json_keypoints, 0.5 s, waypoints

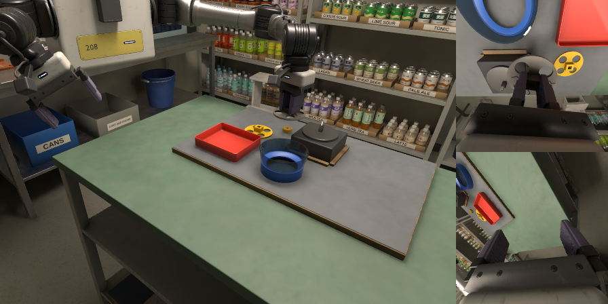R 421 -235 203, 20 39 -90, -26 -86 -44, 94. L 618 247 147, 1 0 -100, -100 1 -1, 21. Base. Camera 1090 -397 468, -64 57 -51, 66 75 2
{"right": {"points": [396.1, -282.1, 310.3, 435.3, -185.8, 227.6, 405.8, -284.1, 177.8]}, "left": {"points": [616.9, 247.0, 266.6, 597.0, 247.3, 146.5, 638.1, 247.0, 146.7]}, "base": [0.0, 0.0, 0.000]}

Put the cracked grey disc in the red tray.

{"right": {"points": [396.2, -282.0, 310.3, 435.5, -185.8, 227.5, 406.0, -284.0, 177.8]}, "left": {"points": [520.9, 143.9, 258.0, 505.6, 150.5, 138.0, 536.8, 136.4, 138.1]}, "base": [0.0, -0.1, 0.000]}
